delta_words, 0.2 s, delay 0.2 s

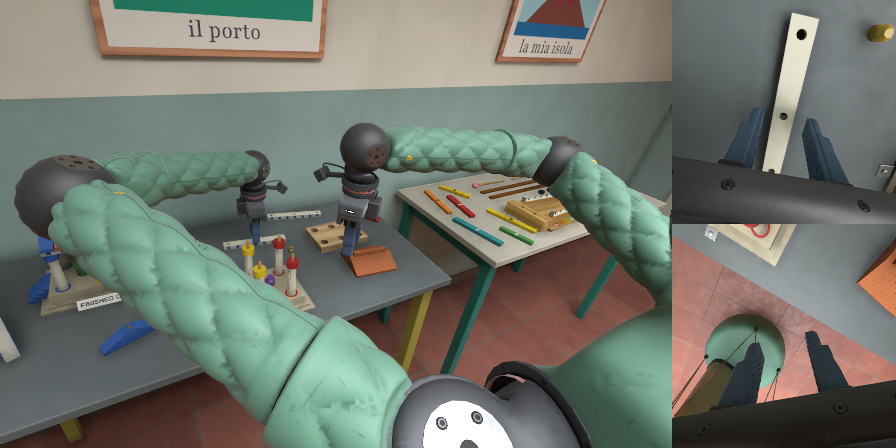R 74 440 633, 0 100 0, 30 0 95, 42. L -178 617 897, 0 100 0, 34 0 -94, 39. Camera 651, 5 53 85, 100 -9 0

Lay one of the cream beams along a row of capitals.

R right 0 L right 1 down 2 ccw 2
